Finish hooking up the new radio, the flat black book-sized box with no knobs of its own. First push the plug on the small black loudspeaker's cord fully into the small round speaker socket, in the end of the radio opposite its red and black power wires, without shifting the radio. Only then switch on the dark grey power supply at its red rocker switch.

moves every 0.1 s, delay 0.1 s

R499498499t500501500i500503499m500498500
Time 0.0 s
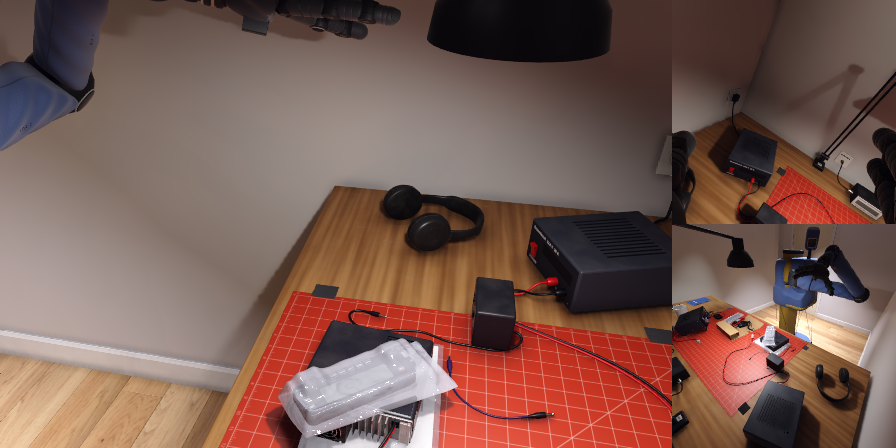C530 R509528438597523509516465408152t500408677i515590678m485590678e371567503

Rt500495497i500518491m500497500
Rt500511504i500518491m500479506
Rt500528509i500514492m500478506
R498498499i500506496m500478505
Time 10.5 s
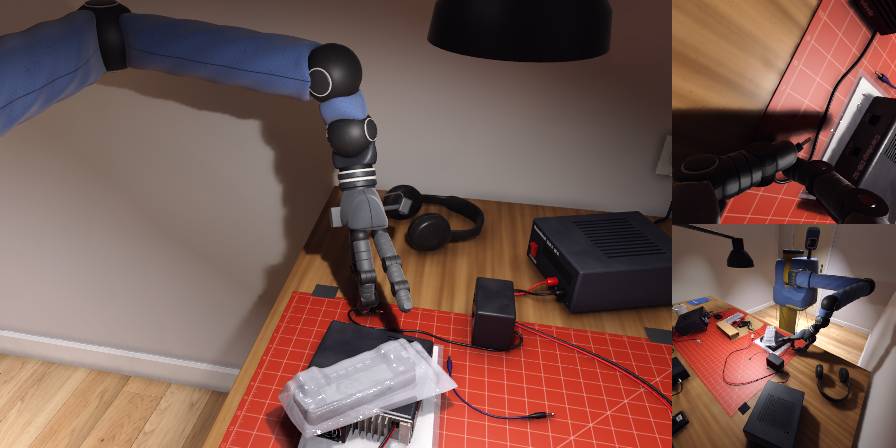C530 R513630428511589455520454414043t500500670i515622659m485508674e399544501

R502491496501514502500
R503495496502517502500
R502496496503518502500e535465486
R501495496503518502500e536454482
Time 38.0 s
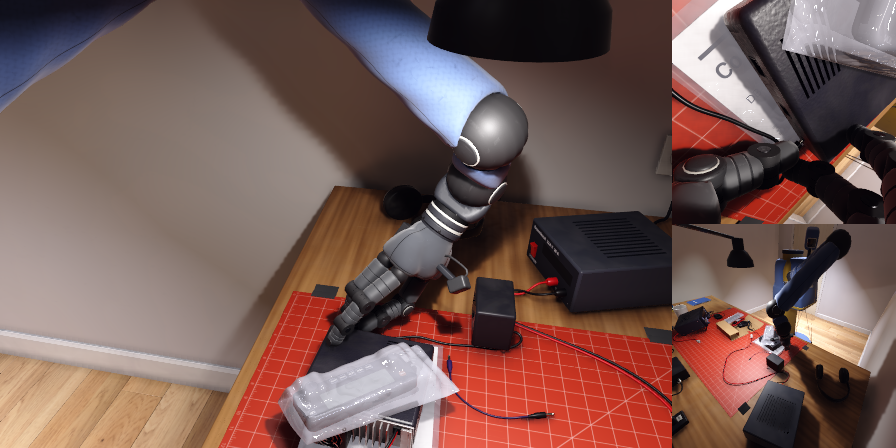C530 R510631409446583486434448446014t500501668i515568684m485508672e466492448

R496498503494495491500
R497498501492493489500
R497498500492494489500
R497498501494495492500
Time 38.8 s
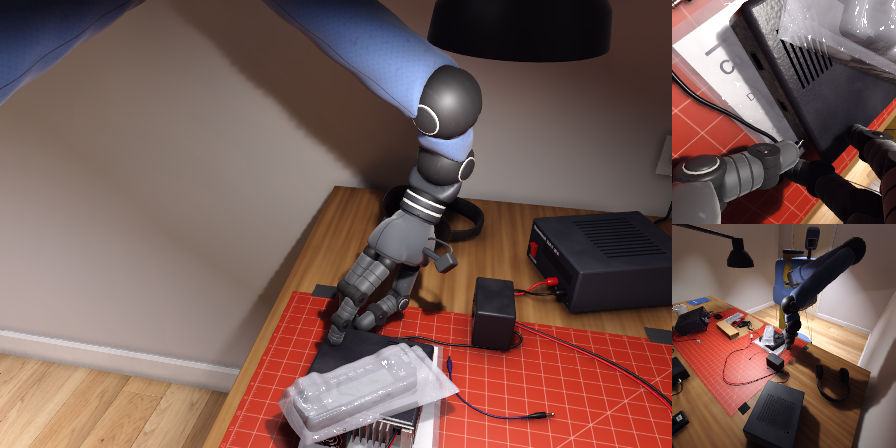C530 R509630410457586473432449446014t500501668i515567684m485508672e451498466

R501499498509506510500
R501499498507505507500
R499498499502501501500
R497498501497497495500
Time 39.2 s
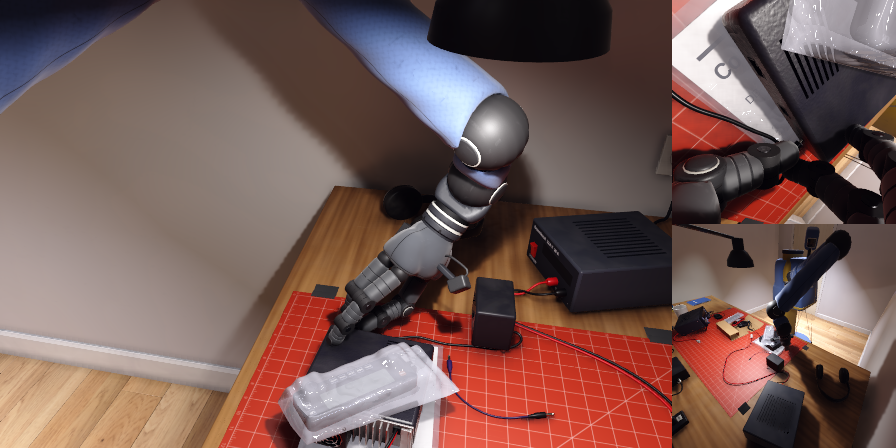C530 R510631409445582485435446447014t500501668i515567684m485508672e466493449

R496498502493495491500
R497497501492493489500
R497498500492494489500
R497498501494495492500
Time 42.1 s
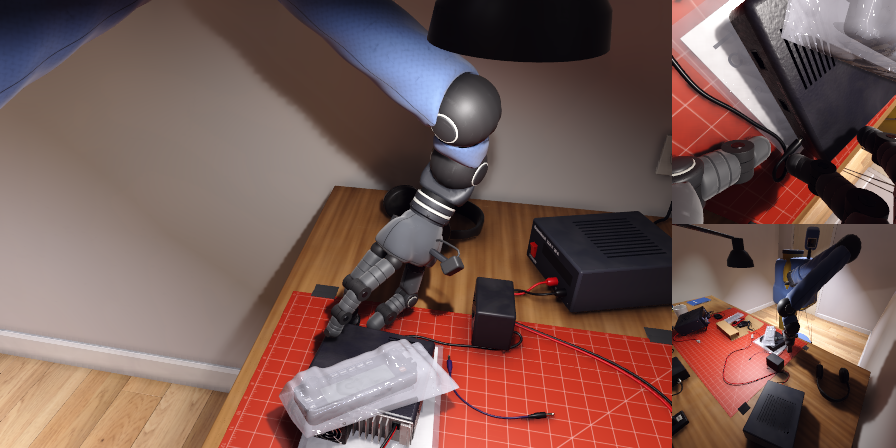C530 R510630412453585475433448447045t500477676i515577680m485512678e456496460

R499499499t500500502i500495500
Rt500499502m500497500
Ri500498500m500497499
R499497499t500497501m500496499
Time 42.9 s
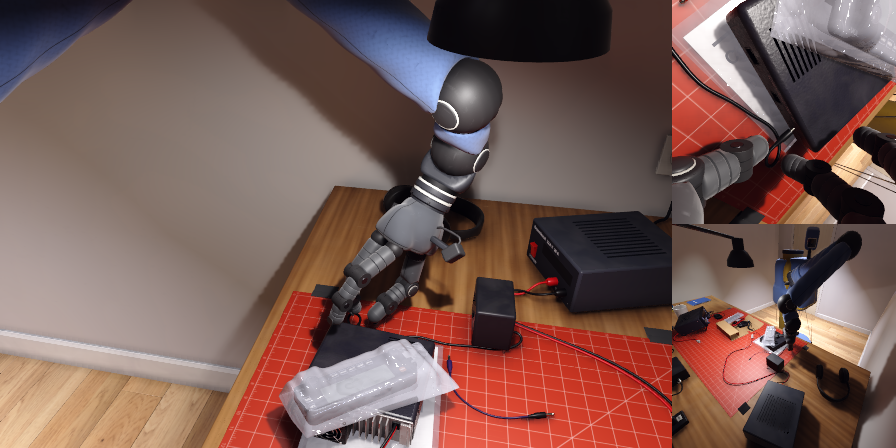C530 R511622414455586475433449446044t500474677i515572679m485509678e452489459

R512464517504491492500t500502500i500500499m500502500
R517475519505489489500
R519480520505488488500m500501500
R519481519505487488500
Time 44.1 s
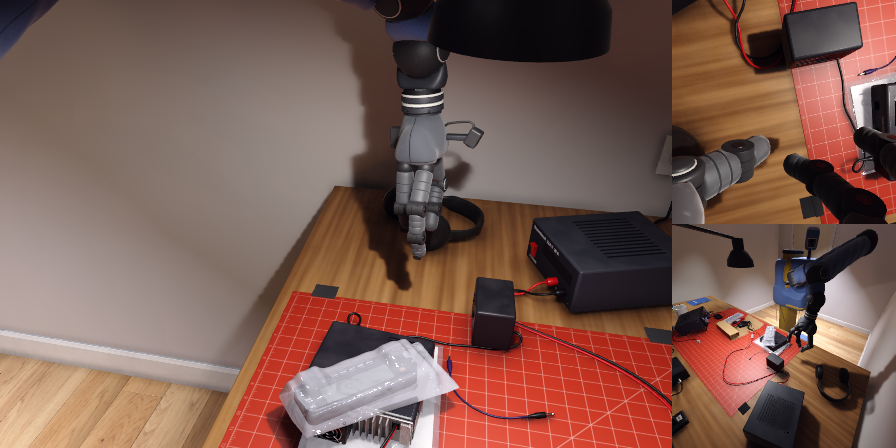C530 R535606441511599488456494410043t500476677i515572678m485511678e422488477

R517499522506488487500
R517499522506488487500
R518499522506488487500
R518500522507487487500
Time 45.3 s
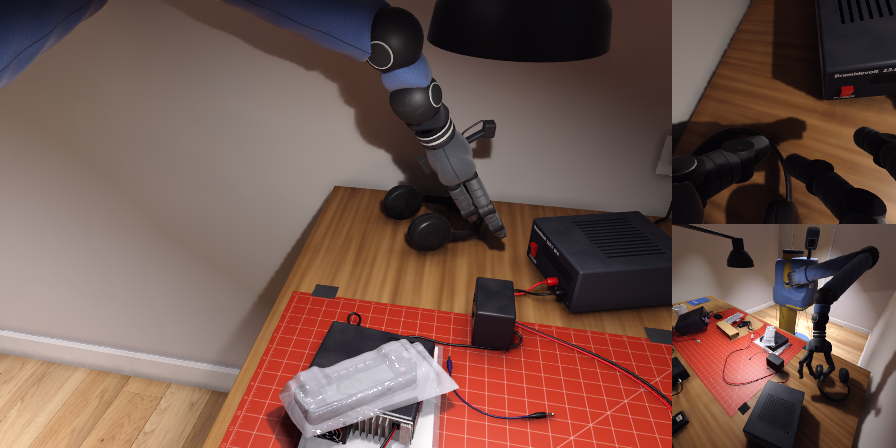C530 R565616476553580528510526404043t500476677i515572678m485511678e422507486

R506505508502498497500
R501500502501499498500
hold
hold
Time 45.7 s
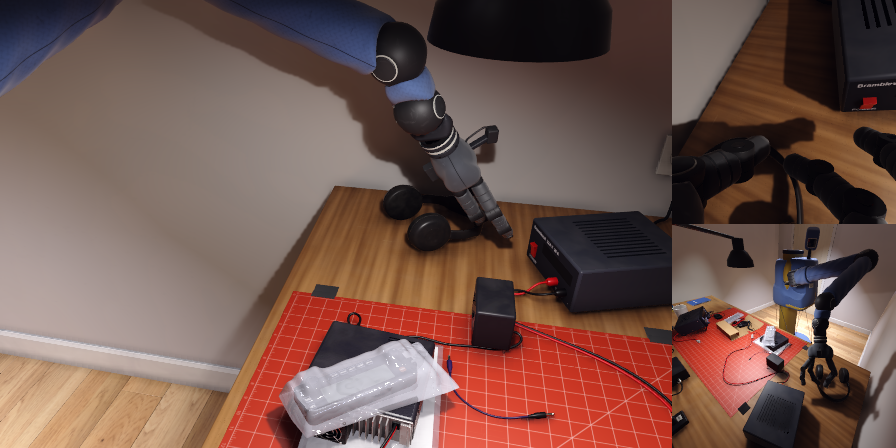C530 R566617478555578530513527405043t500476677i515572678m485511678e423508486

R504504496
R509508492
R512509492
R513507494
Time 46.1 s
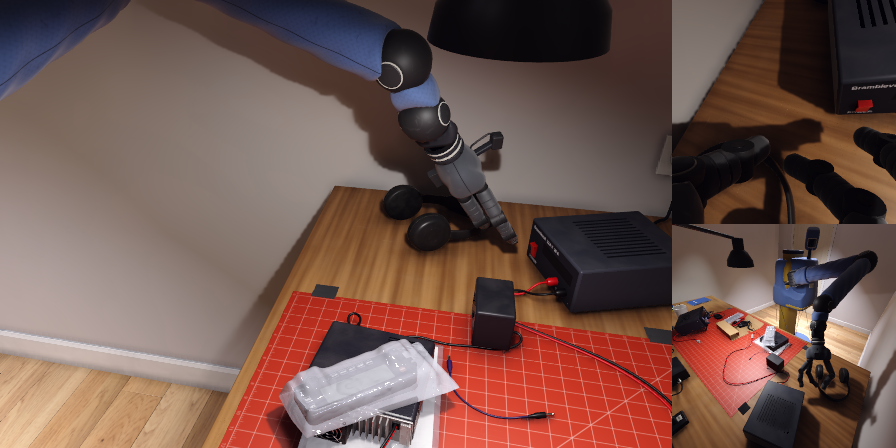C530 R569620476555578530513527405043t500476677i515572678m485511678e425510486

R511503497
R508500499
R504498500
hold
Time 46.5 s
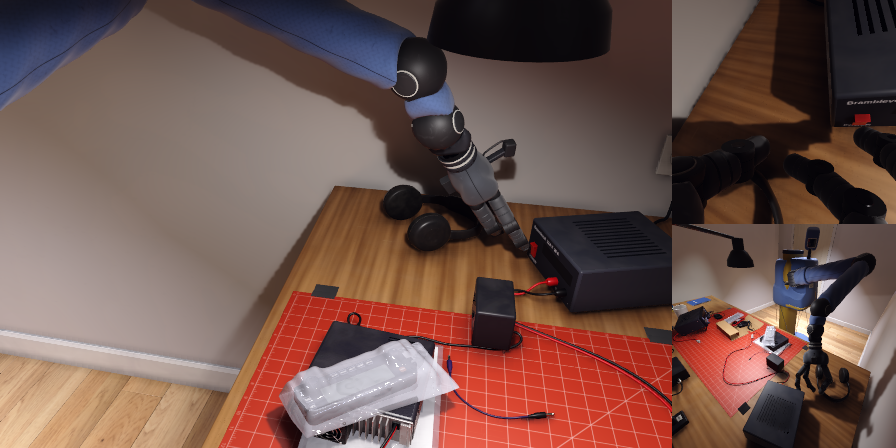C530 R574622476555578530513527405043t500476677i515572678m485511678e431513484

hold
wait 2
R501498500
R503498500
R504498500
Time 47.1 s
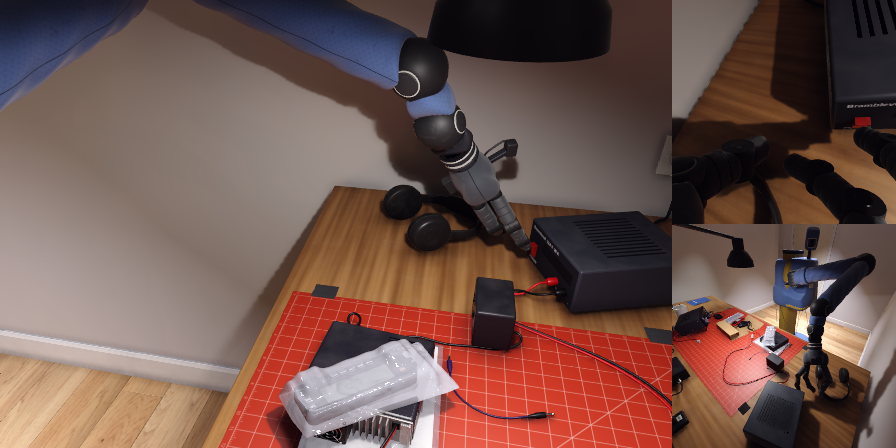C530 R575622476555578530513527405043t500476677i515572678m485511678e431513484

R504498500
R505498500
R505499500i500500501
R499499499
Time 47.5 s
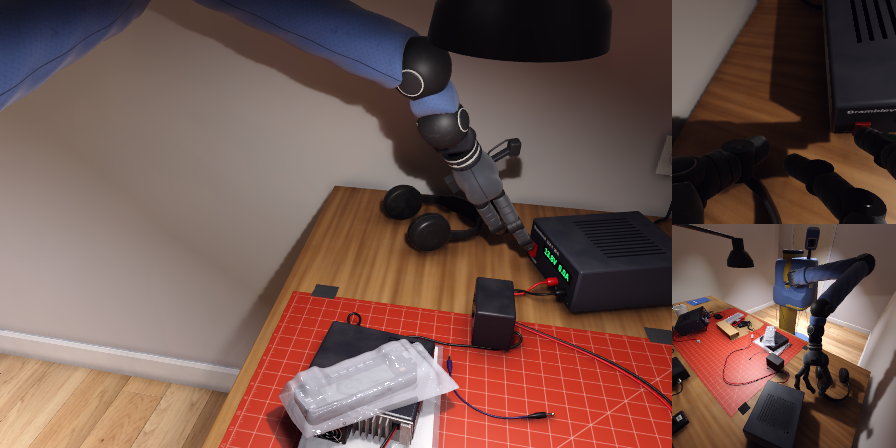C530 R576622476555578529511527404043t500476677i515573678m485511678e432514484

hold
hold
R499497499
hold
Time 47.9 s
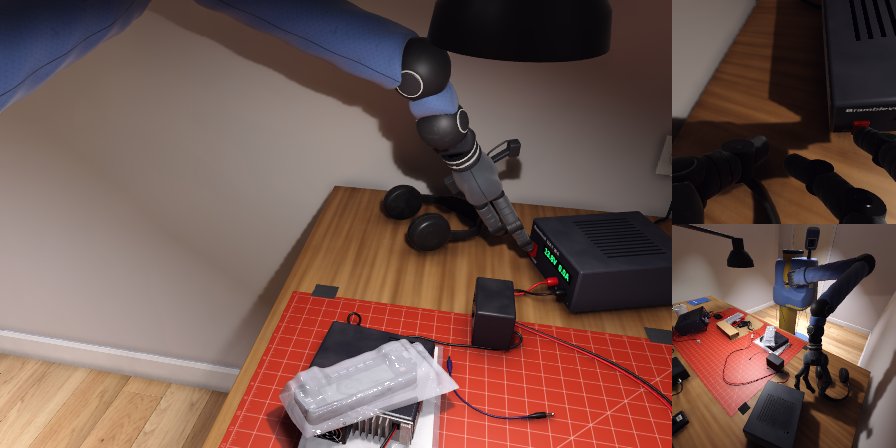C530 R576622475555578529512527405043t500476677i515572679m485511678e431514484

R500498500i500500499
R497498500
R493498499i500500498
R487498498i500500499
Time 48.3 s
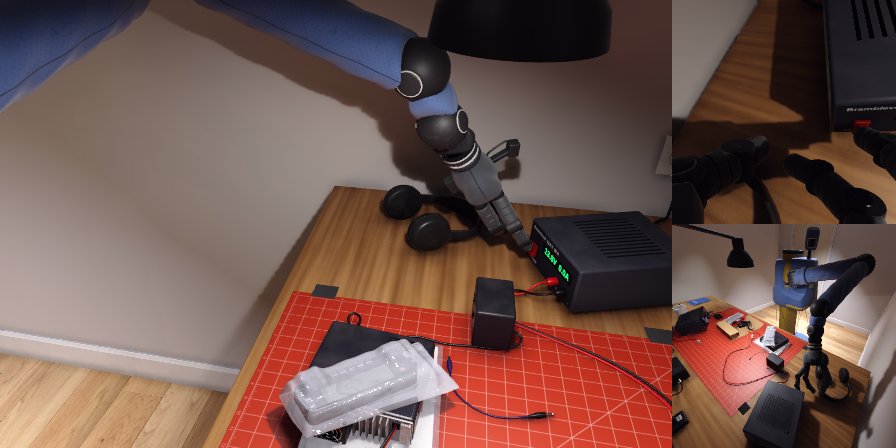C530 R575622475555578530513527405043t500476677i515572678m485511678e431513485

R483498497i500501500
R486498497i500500501
R493498498i500500501
hold
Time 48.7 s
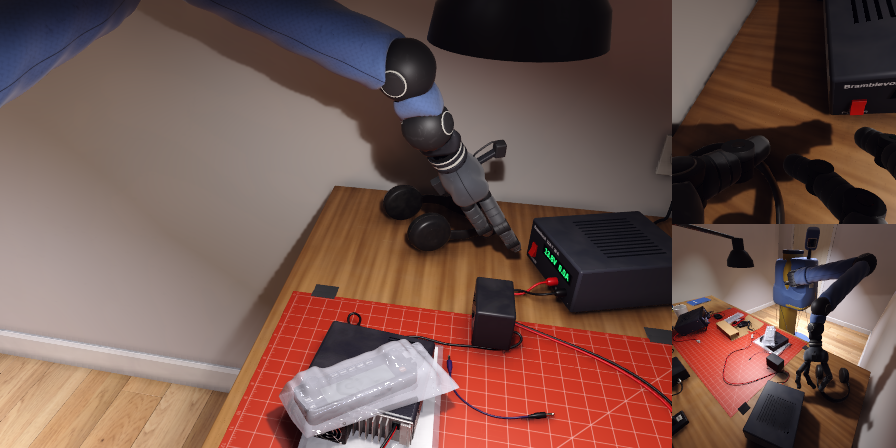C530 R570622475555578530513527405043t500476677i515573678m485511678e427513486

hold
hold
hold
R499497500
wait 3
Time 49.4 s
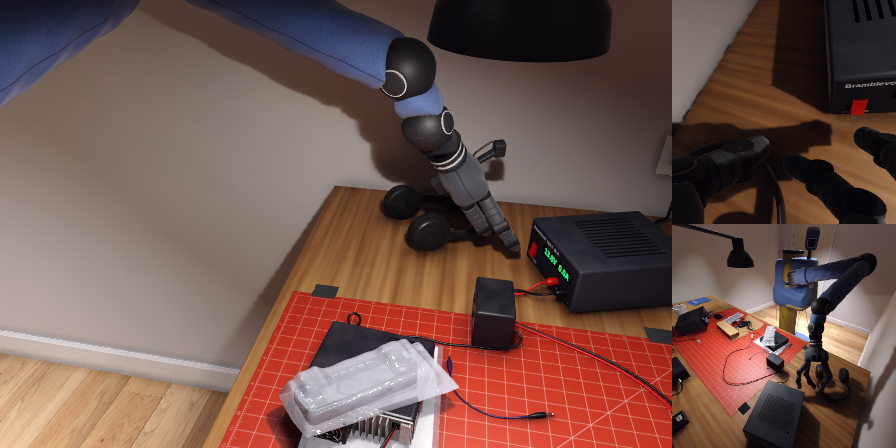C530 R570622475555578530513527405043t500476677i515573678m485511678e427513486

R489493498t500482500i500468500m500525500
R480486497t500474500i500476500m500533500
R474477497t500469500i500490500m500540500e482484502
R474470496t500471500i500514500m500536500
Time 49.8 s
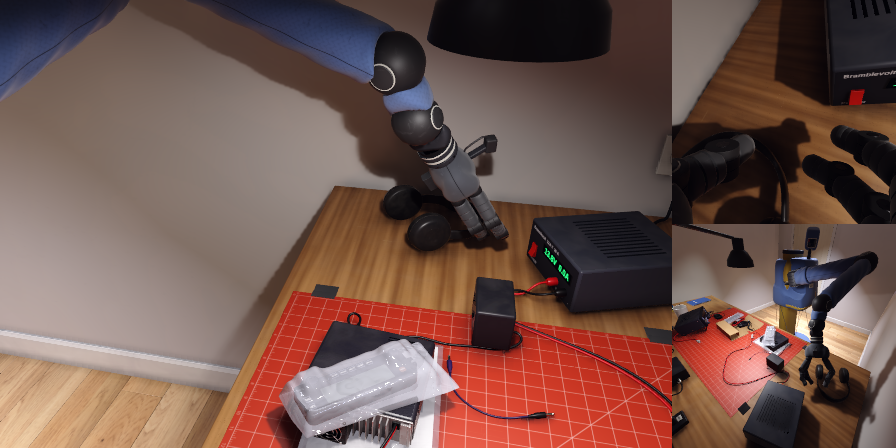C530 R563617474555578530513527405070t500452677i515550678m485540679e421508487

R477465496t500472500i500524500m500534500
R481464496t500473499i500524499m500527499
R486465497t500473499i500524500m500524500
R489467499t500483499i500515500e490481494
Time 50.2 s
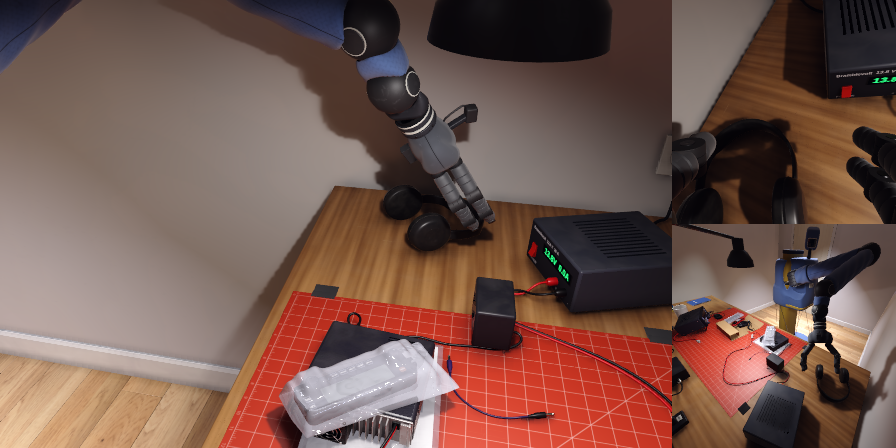C530 R555604473555578530513528405130t500422677i515575679m485574679e413501487

R492473498t500492500i500511499m500512499
R494479498t500497500m500506499
R496488500t500499500m500504499
hold
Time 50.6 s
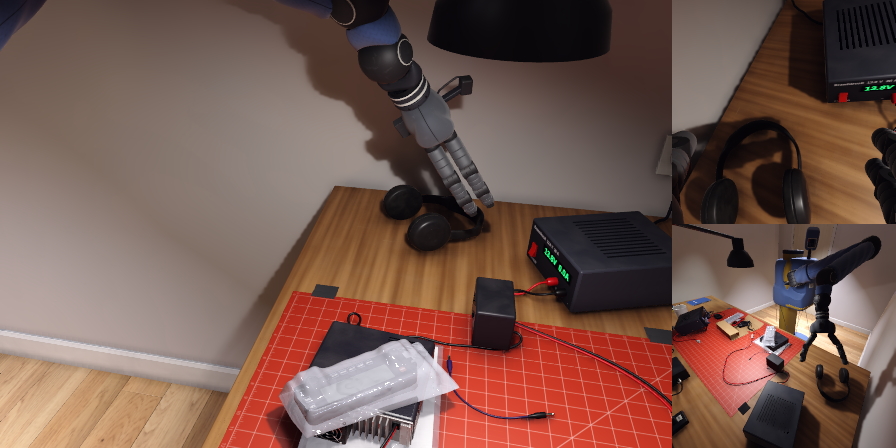C530 R552595472555578530513527405152t500408677i515590678m485589678e408493485

hold
hold
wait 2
R499498498
hold
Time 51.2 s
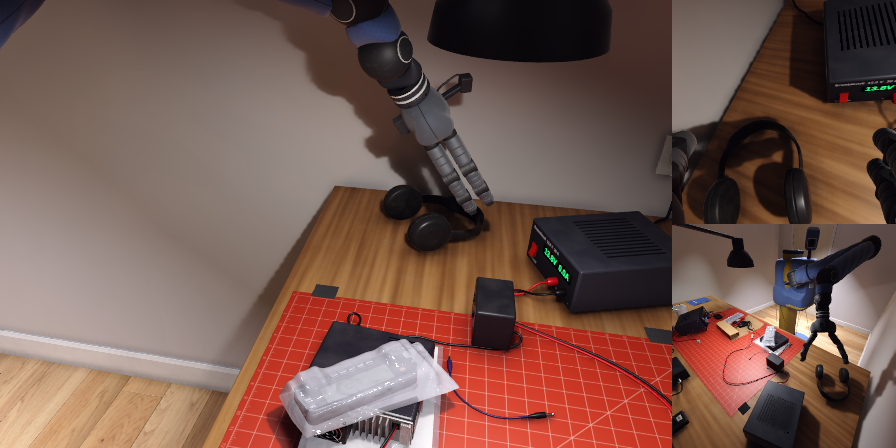C530 R552594473555578530513527405152t500408677i515590678m485590678e408493485

hold
hold
hold
hold
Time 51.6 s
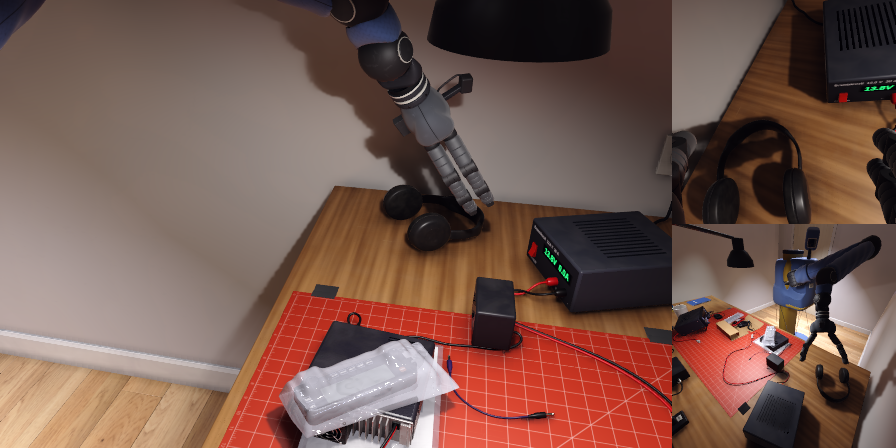C530 R552594472555578530513527405152t500408677i515590678m485590678e408493485

hold
hold
hold
hold
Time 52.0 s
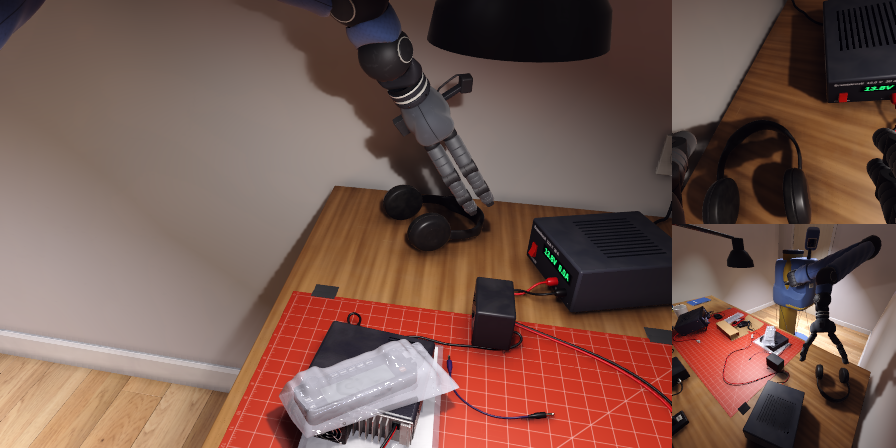C530 R552594472555578530513527405152t500408677i515590678m485590678e408493485

done
